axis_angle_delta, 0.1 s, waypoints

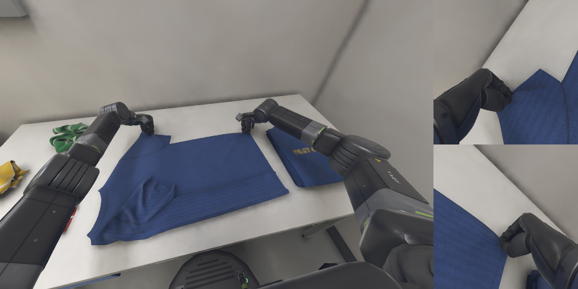R 643 -285 815, 0 1 -100, 100 7 0, 0, tips 15 37 124, 21 48 125, 3 45 124, -13 47 122, -28 49 109. L 720 186 816, 0 0 -100, -89 46 0, 0, tips 15 -39 124, 22 -50 126, 4 -47 126, -12 -47 121, -27 -49 109. Base. Head -12 45. Camera 97 -17 1364, 65 -15 -74, -21 -98 1

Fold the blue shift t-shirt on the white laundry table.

right position: -0.1 -0.1 0.0; rotation: -0.67 0.70 -0.23 0.2; thumb: 0.5 3.3 -1.6; index: -0.3 -2.0 -1.0; middle: 0.3 -0.8 -0.5; ring: 0.0 0.1 0.0; little: 0.0 0.1 0.0
left position: -0.1 0.0 0.2; rotation: 0.86 0.21 -0.47 0.4; thumb: 0.5 -3.2 -1.7; index: -0.3 2.1 -1.0; middle: 0.1 1.1 -0.6; little: 0.0 0.0 0.0
base: 0.0 0.0 0.0
head: -0.1 0.6
